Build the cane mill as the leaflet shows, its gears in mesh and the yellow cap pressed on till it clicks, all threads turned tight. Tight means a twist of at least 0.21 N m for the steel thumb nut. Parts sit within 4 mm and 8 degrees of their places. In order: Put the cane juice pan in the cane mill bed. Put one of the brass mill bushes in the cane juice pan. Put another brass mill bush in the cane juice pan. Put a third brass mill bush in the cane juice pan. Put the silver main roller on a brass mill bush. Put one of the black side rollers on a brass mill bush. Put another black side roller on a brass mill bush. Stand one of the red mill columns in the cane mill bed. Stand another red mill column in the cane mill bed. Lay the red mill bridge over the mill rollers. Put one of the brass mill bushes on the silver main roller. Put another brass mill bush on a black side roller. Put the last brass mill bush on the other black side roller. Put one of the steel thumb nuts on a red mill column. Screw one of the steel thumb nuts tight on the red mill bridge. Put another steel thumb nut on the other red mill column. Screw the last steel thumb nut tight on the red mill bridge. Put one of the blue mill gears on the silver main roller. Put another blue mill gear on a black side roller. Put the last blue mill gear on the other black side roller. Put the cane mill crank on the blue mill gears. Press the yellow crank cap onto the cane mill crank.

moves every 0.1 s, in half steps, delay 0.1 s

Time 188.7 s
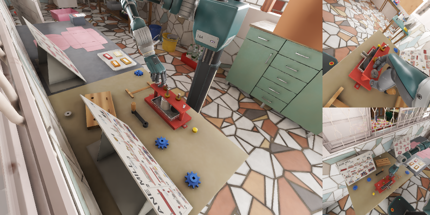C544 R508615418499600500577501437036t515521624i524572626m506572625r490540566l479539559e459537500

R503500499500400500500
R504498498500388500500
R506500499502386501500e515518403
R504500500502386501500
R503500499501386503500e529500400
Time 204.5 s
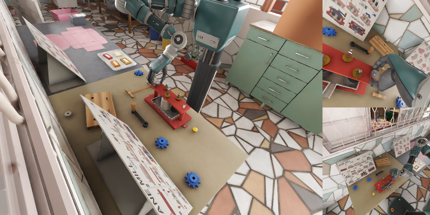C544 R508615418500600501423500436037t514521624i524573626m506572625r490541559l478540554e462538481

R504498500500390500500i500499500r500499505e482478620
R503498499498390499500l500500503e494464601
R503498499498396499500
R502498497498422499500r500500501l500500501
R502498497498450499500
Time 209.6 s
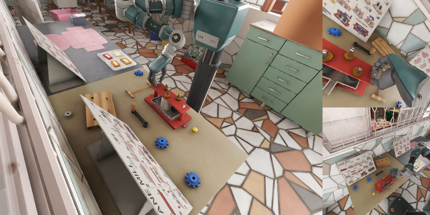C544 R508615418500600499410500457021t514527624i525563626m506563625r490543556l478542551e464549472

Re512478467
R502498501502508501500
R502498501t505516496i497490497m500494498
Rt504513497i497492498m500496499
R503498499500502500500t502507498i499495498m500498499
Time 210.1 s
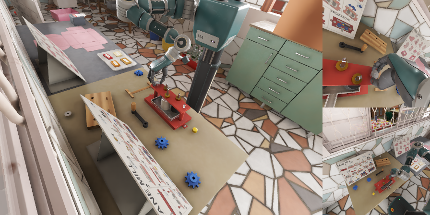C544 R508615418500600500403500475021t514527624i524564626m506563625r490543556l478542551e466547467

R503498499500506500500t499501500i501499500m500499500
R503500499500508500500t499499500i501500500m500501500
Rt500499500i500501500m500502500
R504500500500498500500t500499500i500502500m500502500e502474497
R504500500500492500500t500498500i500503500m500503500e501464498
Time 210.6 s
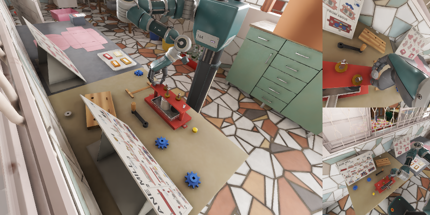C544 R508615418500600500402500478025t514525624i525565626m506565625r490543556l478542551e466546466

R502498501500478500500t501494500i499508500m500507500r500499502l500499501e496468514
R502498501500458500500t501496500r500498506l501498505
R502500501500434500500t501498500i499504499m501504500r500499505l500499504
R502500501500414500500r500499503l500499503
R502498501500400500500r500500502l501498503
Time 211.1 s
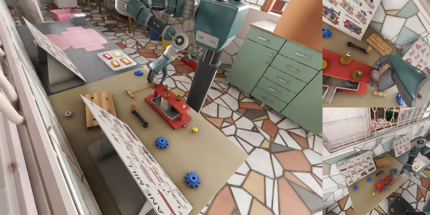C544 R508616418500600500417500444036t514521624i524572625m506572625r490541561l478540555e463539477

R503498499500394500500r500500502l501498503
R503498499500392500500r500500502e488476611
R503500499500392500500r500500502e497462589
R503498499498402499500r500500502l500501501
R504498498497422498500r500500502e510442521
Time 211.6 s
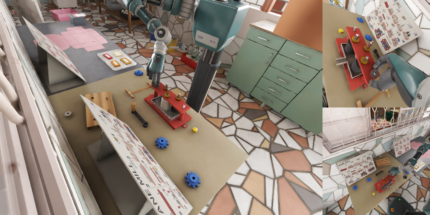C544 R508616418499600502496501400036t515521625i524572625m506572625r490541564l479538558e460531500

R504498498499436497500l500501501
R504500500501442498500r500499501l500500501
R501498498500452500500e531424456
R498498496497466501500e515470481
R501500498497472501500
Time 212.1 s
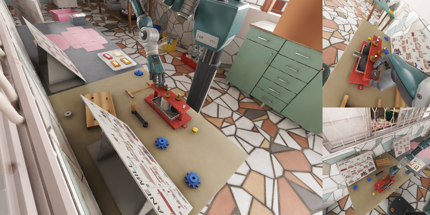C544 R508615418500600501547501412036t515521625i524572625m507572625r490540566l479539559e466514493

R503500502500472500500
R505500503500470500500
R504500500500470500500e477566528
R506500499500472500500e483562520
R506500499500466500500e486566510
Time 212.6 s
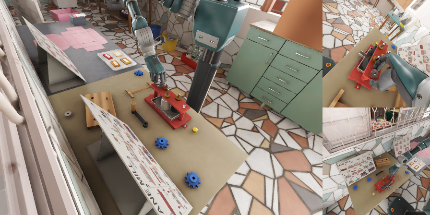C544 R508616418500600500568500426036t515521625i524572625m507572625r490540566l479539559e461528499

R504500500502440501500e487576499
R502500501500418500500
R503498499500422500500
R503498499500442500500
R504498500500468500500
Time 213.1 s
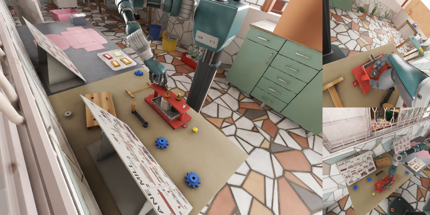C544 R508615417500600500596500473036t515521625i524572625m507572625r490540566l479539559e459542493

hold
hold
hold
hold
hold
R503500499500484500500t500506500i500496500m500495500e501498487
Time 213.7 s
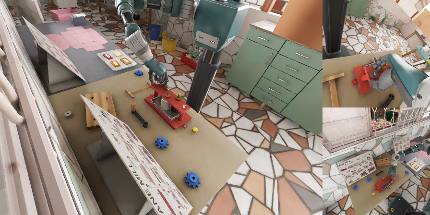C544 R508615418500600500598500482036t515521625i524572625m507572625r490540566l479539559e459542492

R504500500500472500500
R504502500500476500500i500496500m500495500
Rt500505500i500496500m500495500
Rt501500500i500496500m500495500
R502498501501504503500t500499500i500496501m500495500
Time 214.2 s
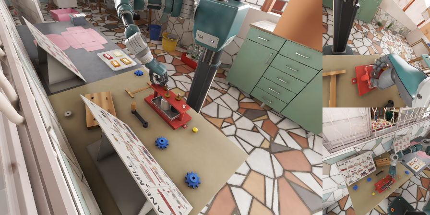C544 R508616418501600500600499496025t514526625i524567625m507565626r490540566l479539559e460543488

R503498499501520503500i500496500m500500499
R502500501500542500500t501503499i499500500m500498499
R502500501500570500500t502514497i499496498m499494497r500500499l500500499e495480556
R502500501500588500500t503523493i498491497m499489496r500500497l501500497
R503498499498584499500t502524492i498489496m499487495
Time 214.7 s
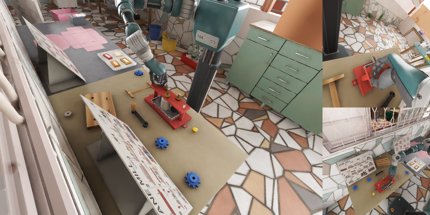C544 R508616418500600501592501461023t515527624i524565625m506565625r490540565l478539559e459539497

R503498499497570501500t502525491i498488496m500485494r500500497l501501497e504458531
R501498498499564502500t502519494i499491497m500488495r500500497l501501497
R501498498500560500500r500500497e506462509
R503498499501556498500t502521493i499490497m499487495r500500497l500500498e500504519
R504498500500554500500t502519494i498492498m499488496r500500497l500500498e493544529
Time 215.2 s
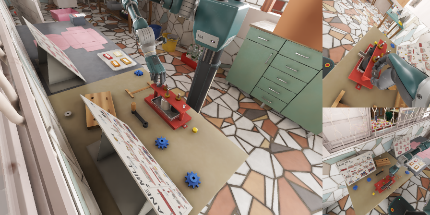C544 R508616418500600500553500415021t514528624i524564625m507564625r491540560l479540554e460531503

R503498499500558500500l500500498e491566532
R502498501500566500500r500501498l500501498
R500498500500572500500
R498498499499574502500t507522494i499491497m499485494r499501499
R498498499499572502500t508524492i498490497m499483493r499501499l500501499
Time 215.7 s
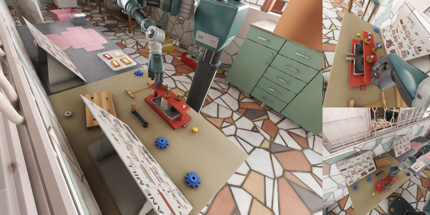C544 R508616418501600500500500400021t510528624i524563625m507566626r491541557l479541552e459545504

R498498499501564503500t510527490i498489496m498482491
R500498500502552501500m498482492r500502499e502512453
R500498500502532501500
Rm500484493
hold
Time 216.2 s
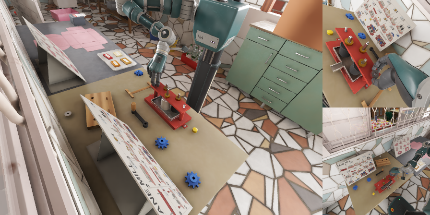C544 R508616418500600500458500409019t510529624i525562625m506564625r490543556l478542551e459549496

Rt511527490
R500498500500504500500
R500498500500514500500
R502498501502526501500
R502498501502534501500t512527490i496489496
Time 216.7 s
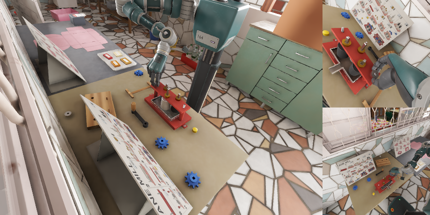C544 R508616418500600500450500413019t511529624i525562625m507564625r490543556l478542551e459550493

R502498501502534501500
R502498501500522500500
Rt513527490
R502498501
hold
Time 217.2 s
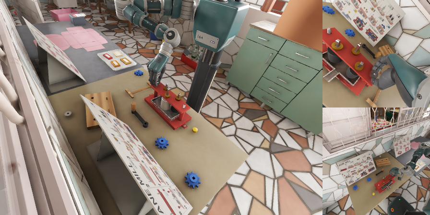C544 R507615418500600499437500422019t513528624i524564625m507562625r490543556l478542551e460552489

Ri498486495m499487494
hold
R506498499502508501500e499494490
R506498499500522500500e505498474
R506498499500532500500
R506498499500534500500t513528489
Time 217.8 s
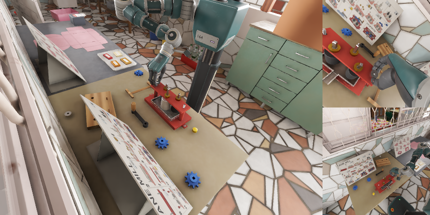C544 R508615418500600500428500431019t511529624i524563625m507562625r490543556l478542551e461552484

R506498499502528501500
hold
hold
Rt517528489m498486494
hold
R506498499500510500500
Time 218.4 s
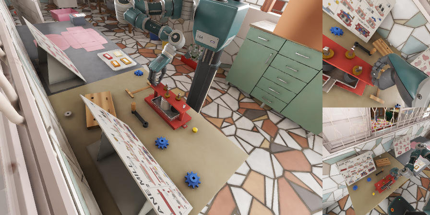C544 R508615418499600500420500439018t510529624i524563625m506562625r490543556l478542551e462553480

R506498499500522500500
R507498497500532500500
R507498497498534499500t518528489i496485495m501490495e512502467
R508498495500528500500
R506498494500516500500e503492485
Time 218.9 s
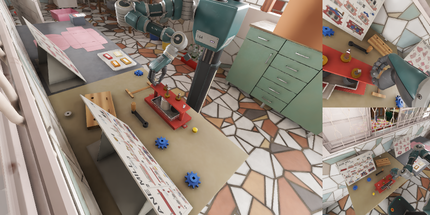C544 R507615419499600500410499457017t510530623i525564625m505559624r490543556l478542551e464555474

hold
hold
R506498494501498498500t512521493i497488496m500492497
R506498494501492498500t505507499i499496499m500498499
Rt500499500i501500500m500501500
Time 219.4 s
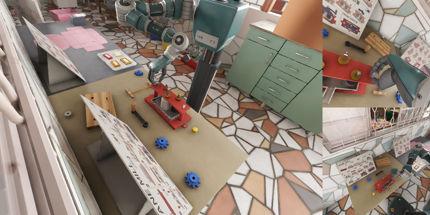C544 R507615419500600500409500459018t510530623i524565625m506560624r490543556l478542551e464554474

Ri501501500m500501500
Rt501498500i500502500m500502500
R507496497t502498500i500502500m500502500
R507480497t503495500i500505500m500507500r500499501l500499501
R506458499t505489500i500510500m501513500r500497503l501497503e497454501
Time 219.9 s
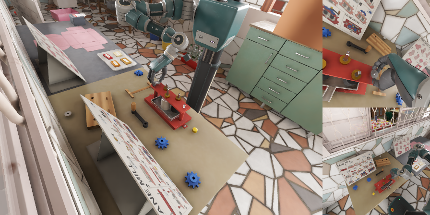C544 R508615418500600500409500458025t509526624i525567625m505565625r490543556l478541551e464553474

R504430500500500500500t505489501i499510500m501515500r500498506l500498505
R503416502500502500500t503493500i499506500m501509500r500500505e502398504
R502444504500506500500t501498500m500502500r500500503l500500502e508414498
R502480501502508501500t501501500r500500502l500501503e510452492
Rr500500502e502494497
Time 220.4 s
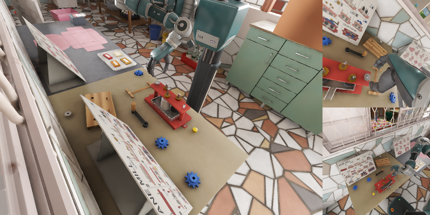C544 R508600418500600500408500460047t514515624i524577625m506578625r490541562l478539556e465535473

R501502498r500500502
Rr500500502l501500501
Rr500500502
Rl500499501 B501501500
Rl500499501 B507506500
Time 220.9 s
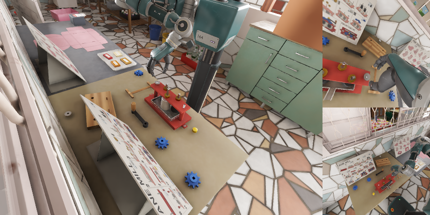C544 R508600418500600501408500461046t515516624i524577625m506577625r490541565l479540559e465535473

B518515500
B531526500
R503502492500500500500 B540533500
B542535500
B538531500
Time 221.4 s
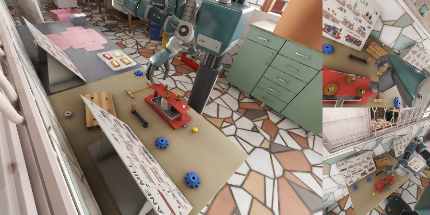C544 R507601397500600500408500461046t515516624i524577625m506577625r490541566l478539559e464535452

B528523500
B515512500
hold
hold
hold
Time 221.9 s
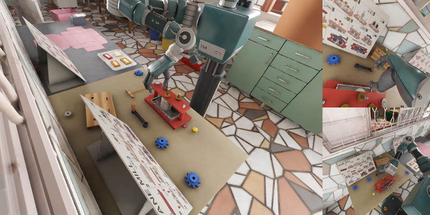C544 R507600388500600500408500461046t515516624i524577625m506577625r490541566l478539559e463535443

hold
hold
hold
hold
hold
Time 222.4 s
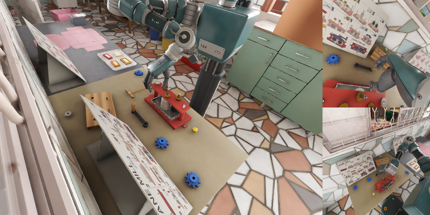C544 R507600388500600500408500461046t515516624i524577625m506577625r490541566l478539559e463535443

hold
hold
R489486498500502500500
R472476496500506500500
R438492493500514500500
R407520490500520500500
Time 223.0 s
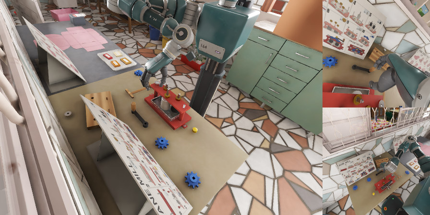C544 R500598387500600500406500466046t515516624i524577625m506577625r490541566l478539559e462534448

R391538489500522500500
R389540488499522502500e488518547
R392540487499522502500
R392538487499522502500
R391538489499522502500
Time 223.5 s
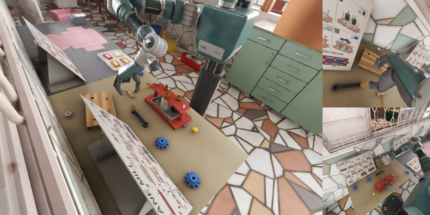C544 R471608384500600500401501485046t515516624i524577625m506577625r490541566l478539559e458540460

R389538488499524502500e497516508
R390540486499524502500
R391538484499522502500
R392540487499522502500
R390538486499522502500
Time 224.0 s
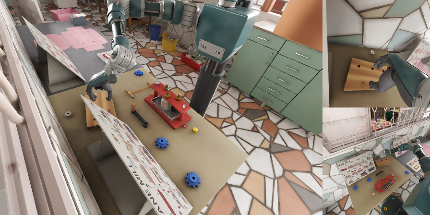C544 R441619381500600501400500505046t515516624i524577625m506577625r490541566l478539559e458545459

R390538486499522502500e507522464
R391538484499522502500
R393538485499522502500
R402542486499522502500
R426542490499516502500
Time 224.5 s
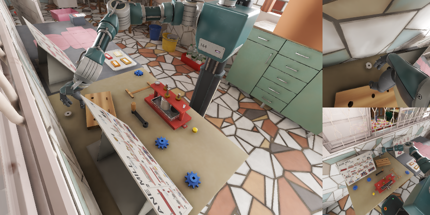C544 R412630378501600501403500525046t515516624i524577625m506577625r490541566l478539559e461553448

R455542492499510502500
R482526495
hold
hold
hold
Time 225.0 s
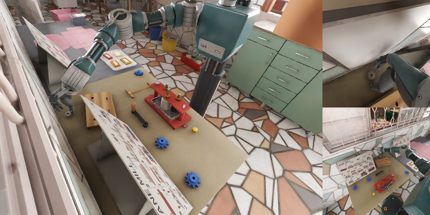C544 R406636378500600501404500529046t515516624i524577625m506577625r490541566l478539559e464558442

R503510499t500503500i500497500m500498500
R503522499501502503500t500505500i500495500m500495500
R503528502i500495500
R504524500t500504500i500495500m500496500
R504512500t500504500i500495500m500496500
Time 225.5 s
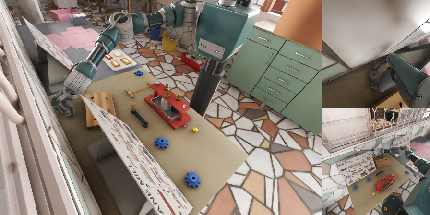C544 R406641378499600501405499530036t515521624i524572626m506573625r490541566l478539559e465561440

Ri500495500m500496500
R503498502t500504500i500495500m500496500
Rt500504500i500494500m500496500
Rt500504500i500494500m500496500
Rt500501500i500494500m500496500
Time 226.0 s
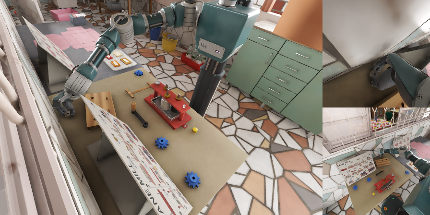C544 R406641378499600501405499530024t515526624i524564626m506566625r490541566l478539559e465562440

Rt500499500i500500499m500496500
Rt500502500i500497499m501500500
Rt501510498i499495499m500498499r500500499l500500499
Rt501517496i499491498m500496498r500500497l501500497
Rt501515496m499495498
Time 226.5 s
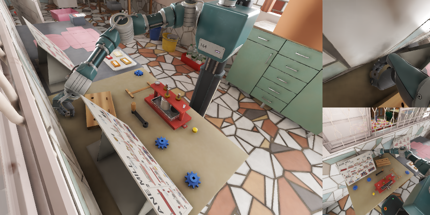C544 R406641378499600501405499530022t515527624i524562626m506565625r490541565l479539558e465562440

Rm499494498r500500497l501501497
Rr500500497l501501497
R503498502m500494498
Rr500500497l500500498
hold
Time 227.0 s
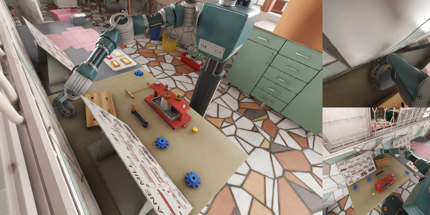C544 R406641378499600501405499530021t515527624i525562626m506565625r490540560l479540554e465562440

Rr500501497l500500498
hold
R504486500500498500500
R509464501500496500500t502514497r499501498l500501499
R528452501500482500500e481460533
R563458503500458500500
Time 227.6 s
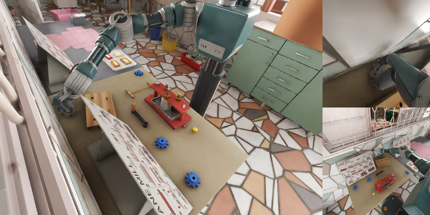C544 R407637378499600501404499528021t515527624i525562626m506565625r490542557l479540552e463557444

R593468503501436498500t502514496i498491497r500501499l500501499
R614470505501422498500t502516495i498490497m500493497
R625470502500414500500t502518495m500492497e484470587
R632470502500408500500t503519494i498489496m500491496e489470579
R632470502501408498500m499491497e493476569
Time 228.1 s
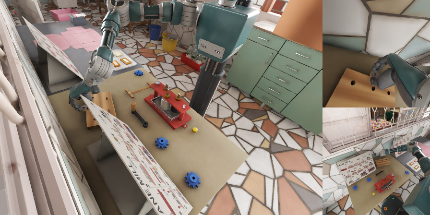C544 R432629378499600501406499465021t515527624i525562626m507564625r490543556l478542551e457548466

R630470501501408498500
R630470501499408497500
R630472501499408497500
R630470501501408498500e502464516
R630470501501408498500e502458501
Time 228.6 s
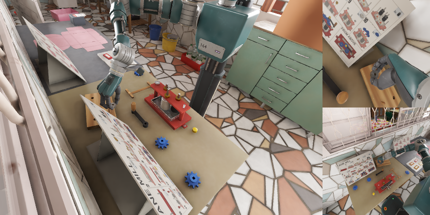C544 R466621379499600501461500408020t516527624i525562625m506564625r490543556l478542551e457542477

R629468500498408499500e503458488
R629470500499408497500
R629470500501408498500
R630470498500408500500
R631470499500408500500
